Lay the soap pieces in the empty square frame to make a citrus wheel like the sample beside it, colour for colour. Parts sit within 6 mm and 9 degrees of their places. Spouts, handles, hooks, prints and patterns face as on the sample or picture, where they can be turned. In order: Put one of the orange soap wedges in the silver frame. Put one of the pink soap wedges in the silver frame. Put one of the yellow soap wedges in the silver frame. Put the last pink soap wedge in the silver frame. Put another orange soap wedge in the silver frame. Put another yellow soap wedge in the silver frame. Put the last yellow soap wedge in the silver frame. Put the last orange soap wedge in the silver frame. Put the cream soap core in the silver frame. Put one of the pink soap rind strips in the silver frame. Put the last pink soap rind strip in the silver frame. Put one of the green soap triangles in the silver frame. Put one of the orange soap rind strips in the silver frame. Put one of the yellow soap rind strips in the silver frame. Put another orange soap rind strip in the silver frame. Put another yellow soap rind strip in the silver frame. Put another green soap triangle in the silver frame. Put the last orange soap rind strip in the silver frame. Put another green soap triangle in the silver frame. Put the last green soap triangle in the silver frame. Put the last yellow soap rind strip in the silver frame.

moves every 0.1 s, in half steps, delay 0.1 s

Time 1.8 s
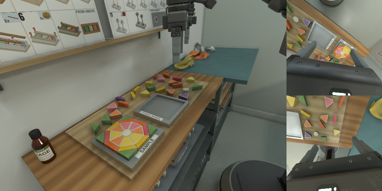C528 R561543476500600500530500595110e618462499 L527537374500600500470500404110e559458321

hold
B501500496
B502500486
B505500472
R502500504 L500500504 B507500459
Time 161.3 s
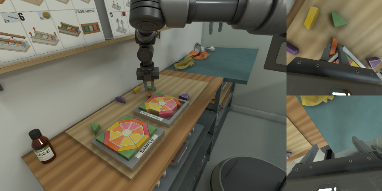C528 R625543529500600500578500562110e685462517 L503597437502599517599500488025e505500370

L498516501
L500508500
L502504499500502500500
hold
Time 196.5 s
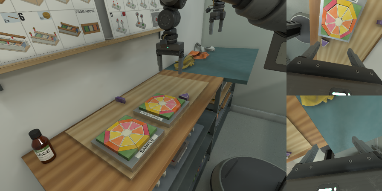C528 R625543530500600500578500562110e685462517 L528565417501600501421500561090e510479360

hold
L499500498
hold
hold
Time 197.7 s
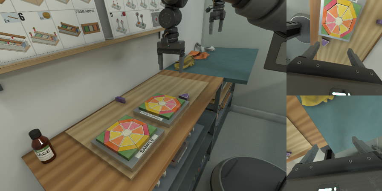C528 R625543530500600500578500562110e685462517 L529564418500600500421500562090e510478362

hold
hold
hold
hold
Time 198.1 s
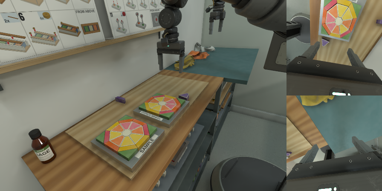C528 R625543529500600500578500562110e685462517 L528564418500600500421500562090e510478362

done
